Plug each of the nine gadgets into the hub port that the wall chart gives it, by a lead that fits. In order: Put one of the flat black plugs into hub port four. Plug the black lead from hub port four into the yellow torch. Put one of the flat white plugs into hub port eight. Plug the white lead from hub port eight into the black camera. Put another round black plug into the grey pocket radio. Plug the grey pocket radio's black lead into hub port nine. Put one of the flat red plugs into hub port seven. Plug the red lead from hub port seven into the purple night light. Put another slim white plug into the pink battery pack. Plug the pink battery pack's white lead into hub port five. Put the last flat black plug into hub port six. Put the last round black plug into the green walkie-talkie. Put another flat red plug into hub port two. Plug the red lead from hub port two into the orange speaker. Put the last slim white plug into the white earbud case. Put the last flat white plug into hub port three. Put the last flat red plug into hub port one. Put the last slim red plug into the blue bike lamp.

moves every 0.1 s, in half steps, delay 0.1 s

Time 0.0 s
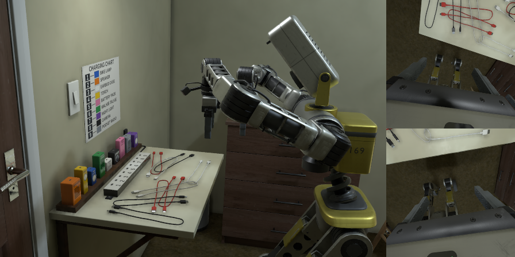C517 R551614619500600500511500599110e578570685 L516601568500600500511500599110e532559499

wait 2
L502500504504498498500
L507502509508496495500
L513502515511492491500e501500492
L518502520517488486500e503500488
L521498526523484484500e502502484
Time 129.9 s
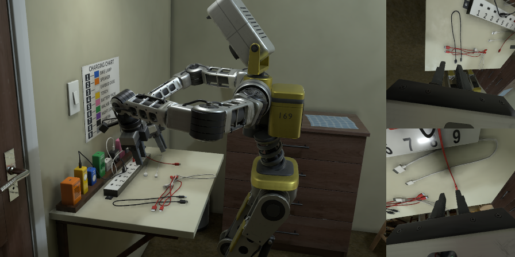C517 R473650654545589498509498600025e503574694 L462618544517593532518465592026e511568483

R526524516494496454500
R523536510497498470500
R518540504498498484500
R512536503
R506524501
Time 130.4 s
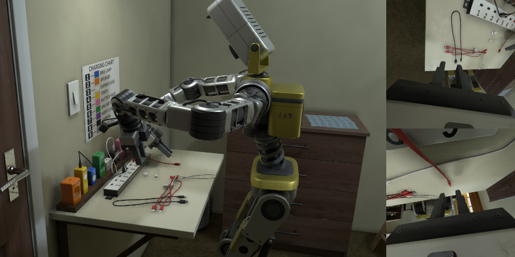C517 R480657658574567495506500600025e499588683 L462618544517593532518465592026e511568483

R502512502502500500500
hold
R500500500
hold
hold
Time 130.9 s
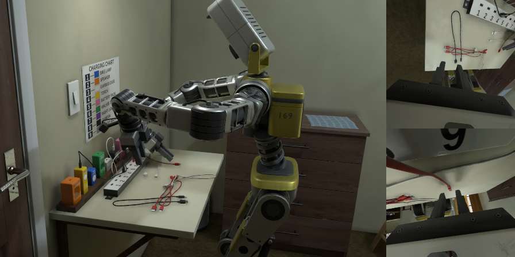C517 R481660658574567496506500600025e500590682 L462618544517593532518465592026e511568483

R502502498500498500500
R506506497500496500494
R512512497500496500500
R516516496500496502500
R518518498
R518516500
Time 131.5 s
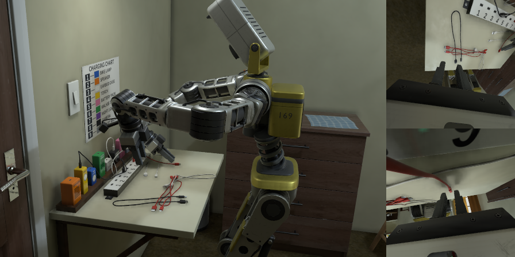C517 R483663657574567498503500600019e500590683 L462618544517593532518465592026e511568483

R514512501
R508508499
R504504500
hold
hold
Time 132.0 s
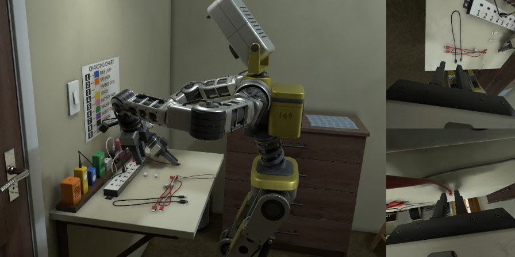C517 R486665657574567498502500600019e501591685 L462618544517593532518465592026e511568483

R500500500500500500481
hold
hold
hold
hold
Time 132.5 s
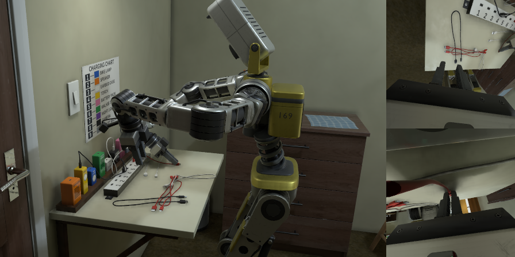C517 R486665657574567498502500600006e501591685 L462618544517593532518465592026e511568483

hold
R500490500
R500478498
R505458489500502500500e497464514
R512440481500504500500e500456524
R523426466500506498500e505450528
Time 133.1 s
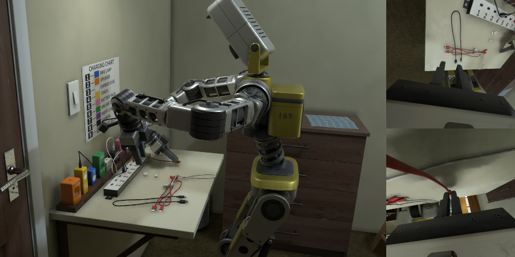C517 R486661656574567498503500600006e501588687 L462618544517593532518465592026e511568483

R530418455498510498500
R533416449500510498500
R535414444500512500500
R537418442500512500500
R538422440498512498500
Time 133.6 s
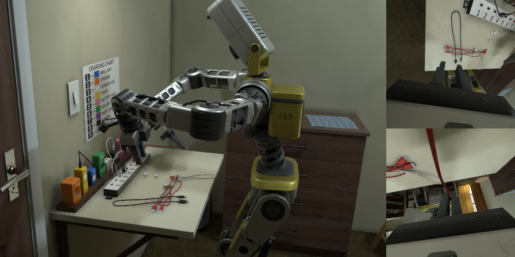C517 R494640645573568492511500599006e503575694 L462618544517593532518465592026e511568483

R544436434498510498500e500462496
R547452425500510498500e495468486
R552466417500512498500
R554474414500512500500
R551490421498512500500
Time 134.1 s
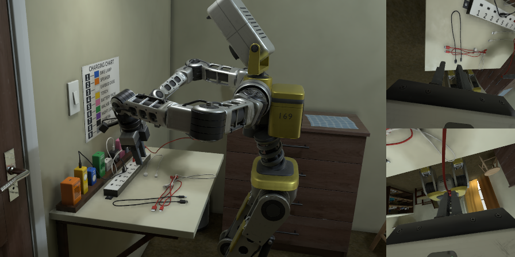C517 R506624626573567485520500598006e503566693 L462618544517593532518465592026e511568483

R542506434498512500500
R522536458498512498500
R502562482500510500500e493528489
R492580499500510500500
R488586505500512502500
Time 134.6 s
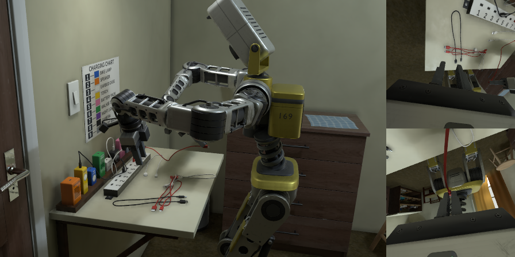C517 R515630612571567478530500595006e500570688 L462618544517593532518465592026e511568483

R487590507500512502500
R487590507500510500500
R488586505500510500500e504548496
R488580505500510502500e503542494
R492568505500506502500e503536492
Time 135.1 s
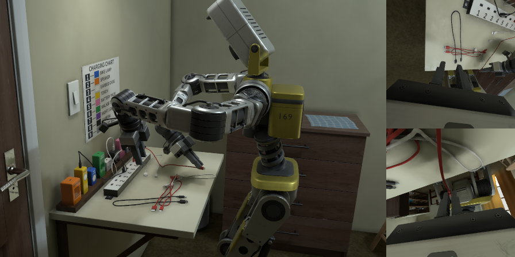C517 R512653613569566471540500592006e501583688 L462618544517593532518465592026e511568483

R496552502500504500500e503530494
R498534500
R498520500500500502520
hold
hold
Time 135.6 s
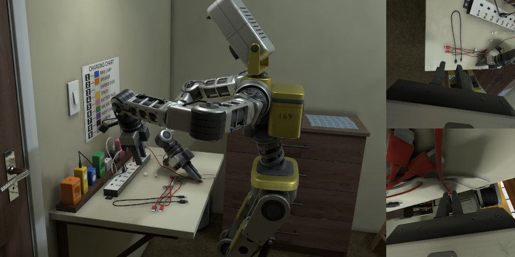C517 R510665614567567468543500590024e501590686 L462618544517593532518465592026e511568483

hold
hold
R496496502
R490492505
R483486508
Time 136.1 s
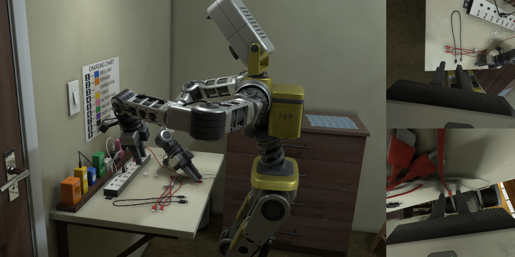C517 R510665614567567468543500590026e501590686 L462618544517593532518465592026e511568483

R479482510
R481484508
R486488505
R494494503
R498498502
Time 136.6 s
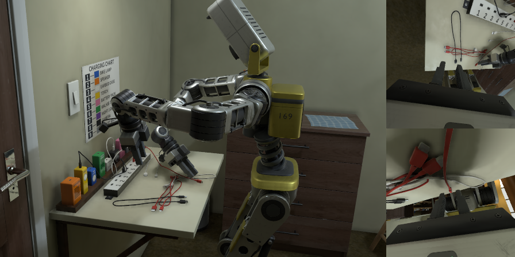C517 R506661616567567468543500590026e501588687 L462618544517593532518465592026e511568483

hold
hold
hold
hold
R496488500 L509506511498502500500
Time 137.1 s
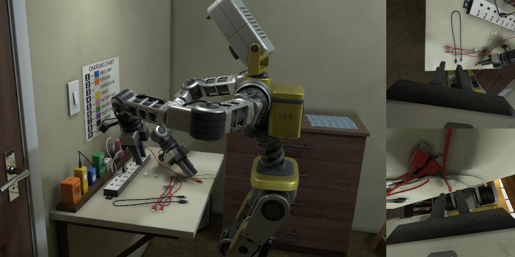C517 R505661616567567468543500590026e501588687 L462618544517593532518465592026e511568483

R492474505 L520512524496504502497
R487454515500500502500 L538522545494506505500
R483442528499500506500e507454529 L552530559493506507500
R481436554497498514500e519438550 L559534569491506507500
R484438580498496522500 L561534573491508507497
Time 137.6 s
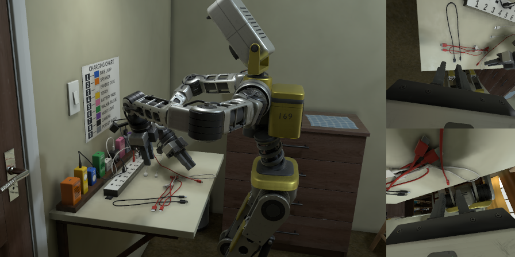C517 R503652619565569468543501590026e502582691 L470622552515595527523470593023e510568484

R488440602497496528500 L563536574491508507500
R488442610497496532500 L563536574491508507500
R487442612497496532500 L563536574493508509500
R487444612497494532500e596458577 L563536574493508507500e428488565
R487450616497494532500e601470569 L563536574491508507500
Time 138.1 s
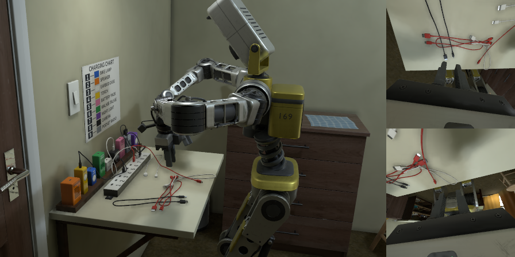C517 R499636645546583468538515591026e519567713 L486632572509598517531480593020e497567493

R487454618497494532500e606482560 L561536575491508507500
R487458620497496532500 L563536574493508507500
R487460618497496532500 L563536574493506509500
R487464616497496532500 L563534574491506509500
R486466610497496530500 L561536573491508507500
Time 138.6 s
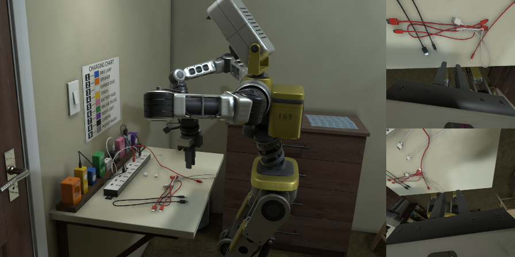C517 R495624676520592466527528592026e547564729 L503642592504600509539491592020e477567522

R490474585498496522500 L557538569493508507500
R493482555499496514500 L548540562495506507500
R496492526501498508500 L528546546496504504500
L511550529
L499542514500502500500
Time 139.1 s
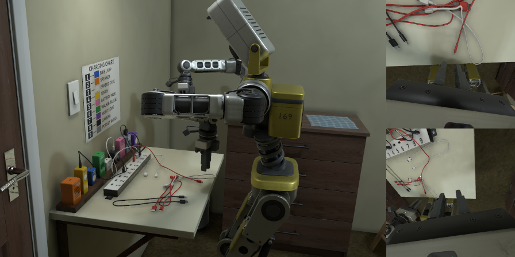C517 R493618695504593464518535592026e561567732 L516653609498600501545500589020e472576556

L494528505e503510508
L496514500
L498504500
L500500500500500500500
hold
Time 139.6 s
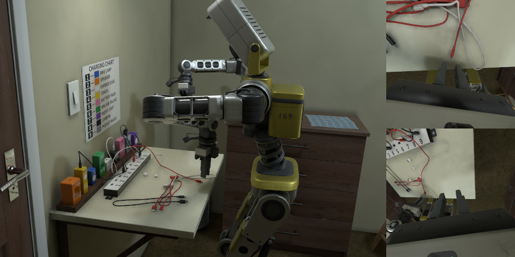C517 R493618695504593465518534592026e561567732 L516659610498600501545500589020e472580559

hold
L500504500500500500497
L498512502500500500495
L498520502500498498500
L498526500
L500528498
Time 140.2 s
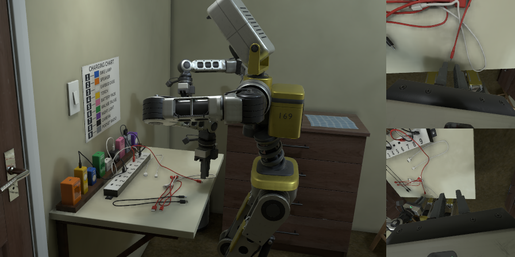C517 R493618695504593464518534592026e561567732 L516662611498600501545500589015e472581559

L500526500
L500520502
L500512500
L500506500
hold
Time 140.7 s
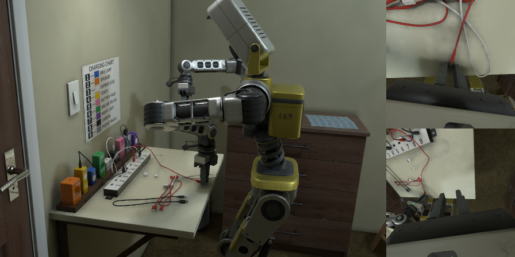C517 R493618695504593464518534592026e561567732 L515667611498600501545500589015e473585559

hold
L500500500500500500484
hold
hold
hold
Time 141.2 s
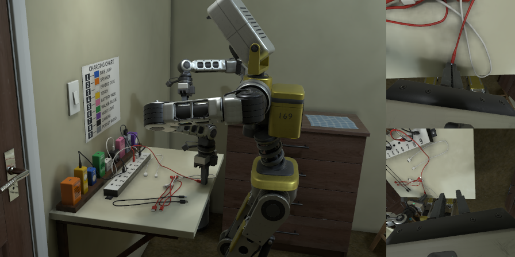C517 R493618695504593464518534592026e561567732 L515668611498600501545500590001e473586559

hold
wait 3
L500492500
R500500498 L500486500
R503504486498500496500 L500478500508500495500
R505510469495500492500 L500474500515500491500
